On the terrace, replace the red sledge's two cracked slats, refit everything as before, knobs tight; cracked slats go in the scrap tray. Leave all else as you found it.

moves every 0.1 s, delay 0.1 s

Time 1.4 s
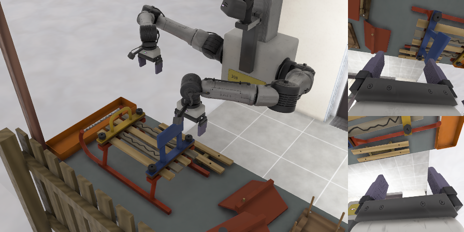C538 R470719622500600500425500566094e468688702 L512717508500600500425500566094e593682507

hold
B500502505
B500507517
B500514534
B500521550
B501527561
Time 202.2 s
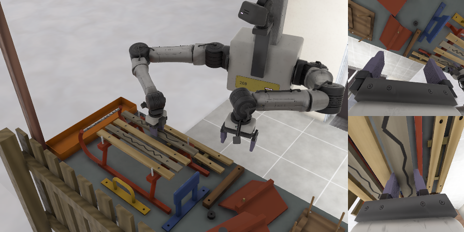C538 R476780577500600500566500576035e455718654 L551717485500600500411500545094e631683505

R520500474500496500500 B496484481
R520501475500496500500 B497484482
R518499474500496500500 B497485482
R517499477500497500500 B497487483
R516500481500497500500 B497488485
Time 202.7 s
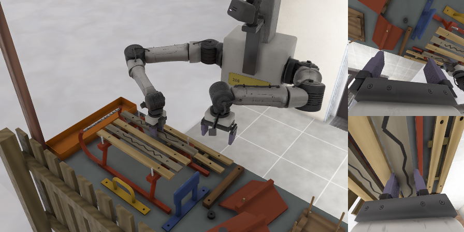C538 R476780577500600500565500576035e450720653 L535717495500600500414500551094e616683509

R515500482499497500500 B498489487
R513499484 B499490489
R510499486500498500500 B499492490
R508500489 B499493492
R507500493 B499495494
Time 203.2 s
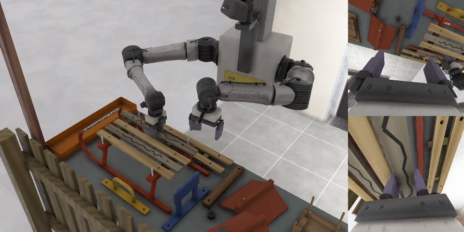C538 R476780577500600500565500576035e447721652 L525717501500600500416500555094e606683512

R504500495
hold
R501500499500499500500
hold
hold
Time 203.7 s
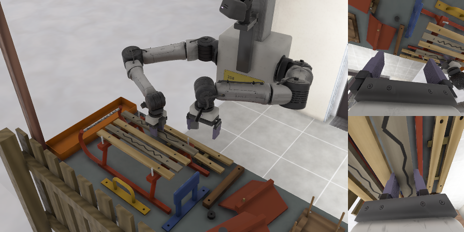C538 R476780577500600500565500576035e446721652 L524717502500600500417500556094e604683513

hold
hold
R499499500
R496496500500501500500
R490491501500503500500
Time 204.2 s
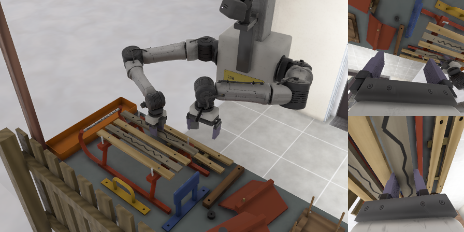C538 R476780577500600500565500576035e446721652 L524717503500600500417500556094e604683513

R479484503500506500500
R469478505500510500500
R461476510500513500500
R457477515500515500500
R455482520500517500500
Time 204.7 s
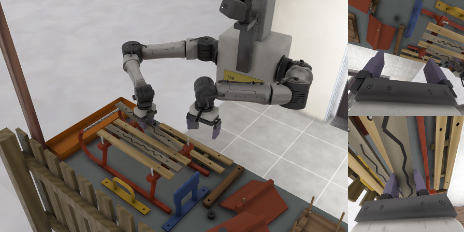C538 R461770580500600500577500564035e446718659 L524717503500600500417500556094e604683513

R455486523500518500500
R455491526500518500500
R455494527500518500500
R456498528500518500500e503496525
R456499529500519501500
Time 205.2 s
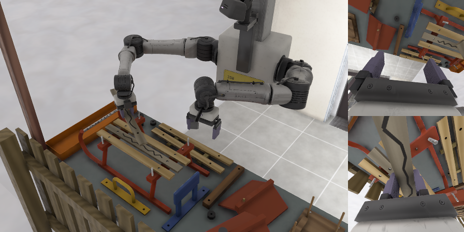C538 R438765594501600500593500536035e447716674 L524717503500600500417500556094e604683513

R456501529500519501500
R456503529501518500500
R456504530500518500500
R457505530500518501500
R458508532500518501500
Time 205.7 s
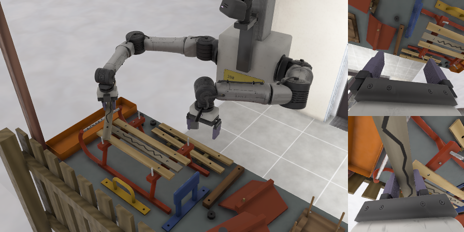C538 R415766610500600500600500502035e449715684 L524717503500600500417500556094e604683512

R460509533500518500500
R461512534500519500500
R463516533500519500500
R467522531500518501500
R469528529501518501500
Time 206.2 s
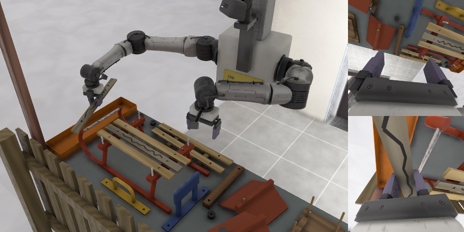C538 R395773628501600499595499469035e450717688 L524717503500600500417500556094e604683512

R473536525501518500500
R478541519500517500500
R483546514500515501500e497513485
R487546511500514501500e497513482
R491539506500511500500
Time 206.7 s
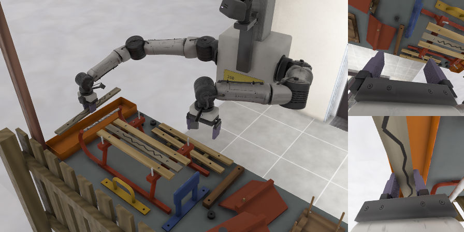C538 R383793640500600500581500441035e449722683 L524717503500600500417500556094e604683513

R495529503500507500500
R498517501500503500500
R500507501500502500500
hold
hold
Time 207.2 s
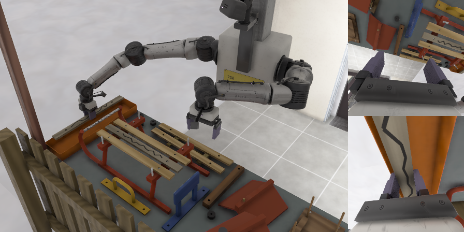C538 R381804641500600500574500433035e448728677 L524717503500600500417500556094e604683513

hold
hold
R499500500
hold
hold
hold
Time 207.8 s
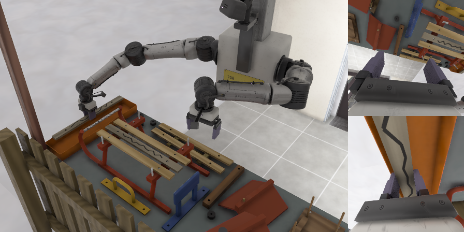C538 R381804641500600500575500433035e448728677 L524717503500600500417500556094e604683513

R501504501
R500509501
R500515501
R500520500
R500524500
R500525500
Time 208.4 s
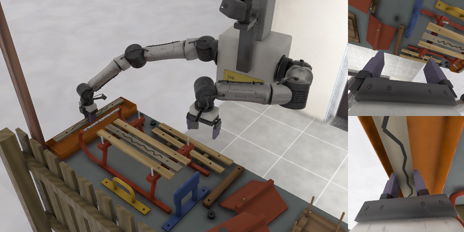C538 R381810641500600500575500433035e448731674 L524717503500600500417500556094e604683513

R500522500
R500517500
R500512500
R499509500
hold
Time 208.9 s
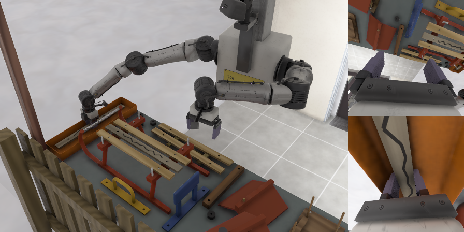C538 R381821641500600500575500433035e449738668 L524717503500600500417500556094e604683513

R500502500
R501501501
hold
R501501501500500500510
R501501501500500500506
hold
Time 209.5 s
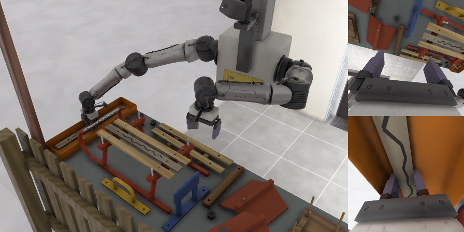C538 R381822641500600500575500433035e449739668 L523717503500600500417500556094e604683513

hold
R500499500
R500493499
R500486500
R499474500
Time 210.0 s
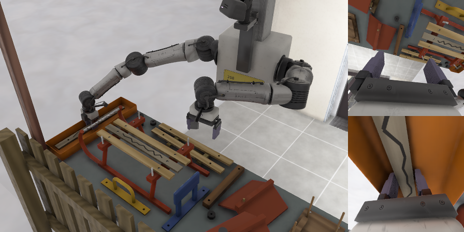C538 R381820641500600500575500433041e449738668 L524717503500600500417500556094e604683513

R500464500
R502455500
R506451499
R515451497
R524453496500499500509
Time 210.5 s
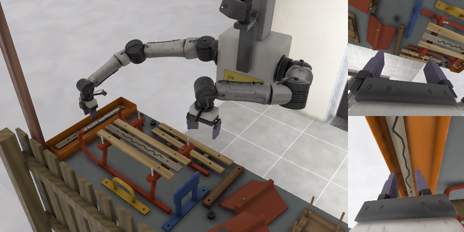C538 R383799641499600500575500433041e448726680 L524717503500600500417500556094e604683513

R533459494500498500500
R541466492500498499500
R548474491500498499500
R552481490500497499500
R554487490500496499500
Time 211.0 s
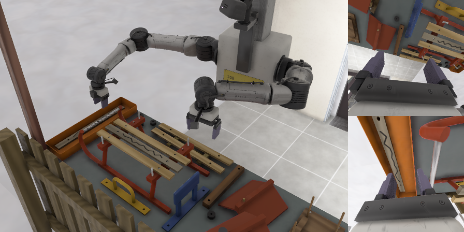C538 R403780637499600500577501436050e453717697 L524717503500600500417500556094e604683513

R555491489500495499500
R555495489500495499500
R556497489500494499500
R556499490500492499500
R556500489500490499500
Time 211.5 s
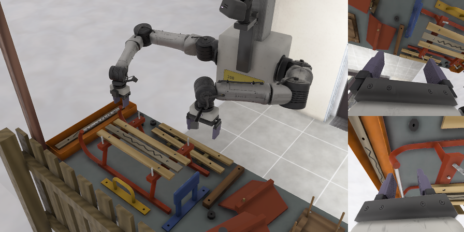C538 R431776631499600500583501444050e458715707 L524717503500600500417500556094e604683513

R555501488500487499500
R555503487500484499500
R554505486501481499500
R554507485501479499500
R552510482500477499500
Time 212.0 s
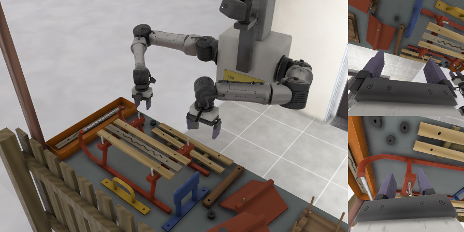C538 R460777624499600500595501469050e457716705 L524717503500600500417500556094e604683513

R551512479500475499500e486507465 Le500501500
R550514477500473499500e484507456
R548514475500473500500
R546518474500473499500
R544520472500473499500
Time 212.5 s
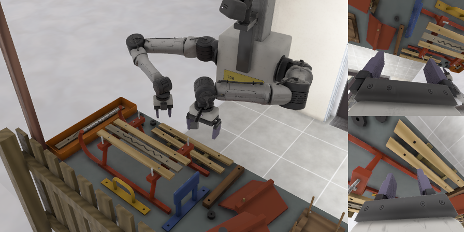C538 R486784612499600500599501515050e449721685 L524717503500600500417500556094e604683513

R541523470500474500500
R537525468500474500500e501520436
R534527466500475500500e506520438
R529528467500476500500e510519444
R522525472500481499500
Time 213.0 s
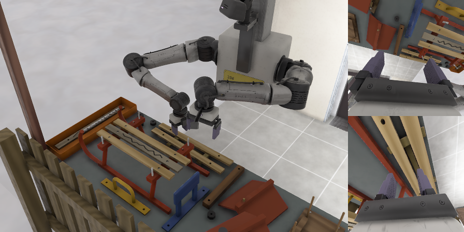C538 R505797595499600500581500559050e447731652 L524717503500600500417500556094e604683513

R515519479499486499500
R507510489499492500500
R502504496
R500501499
R500500500500500500500
